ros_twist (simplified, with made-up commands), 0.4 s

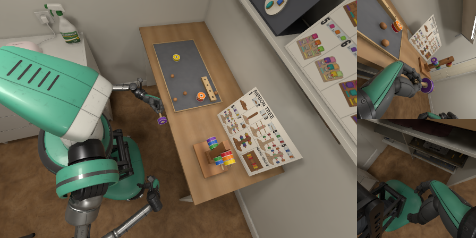R 225 -227 715, -60 42 -68, 80 26 -55, 61, tips 15 9 125, 24 85 126, 6 85 126, -10 40 66, -21 39 59. L 397 110 886, 0 -100 7, -97 2 25, 0, tips 17 -41 123, 24 -54 125, 5 -55 124, -10 -43 56, -22 -42 51. Base. Camera 258 -334 1783, 24 37 -90, 94 -30 13

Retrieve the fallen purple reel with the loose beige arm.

right_twist: {linear: {x: 0.132, y: 0.094, z: 0.148}, angular: {x: 0.55, y: -0.19, z: -0.29}}
right_gripper: {position: 0.060}
right_thumb: {thumb_x: 0.000, thumb_y: 0.000, thumb_z: 0.000}
right_index: {index_x: 0.000, index_y: 0.000, index_z: 0.000}
right_middle: {middle_x: 0.000, middle_y: 0.000, middle_z: 0.000}
right_ring: {ring_x: 0.000, ring_y: 0.000, ring_z: 0.000}
right_little: {little_x: 0.000, little_y: 0.000, little_z: 0.000}
left_twist: {linear: {x: 0.095, y: -0.027, z: 0.065}, angular: {x: 0.03, y: -0.04, z: -0.03}}
left_gripper: {position: 0.000}
left_thumb: {thumb_x: 0.000, thumb_y: 0.000, thumb_z: 0.000}
left_index: {index_x: 0.000, index_y: 0.000, index_z: 0.000}
left_middle: {middle_x: 0.000, middle_y: 0.000, middle_z: 0.000}
left_ring: {ring_x: 0.000, ring_y: 0.000, ring_z: 0.000}
left_little: {little_x: 0.000, little_y: 0.000, little_z: 0.000}
cmd_vel: {linear: {x: 0.000, y: 0.000}, angular: {z: 0.000}}
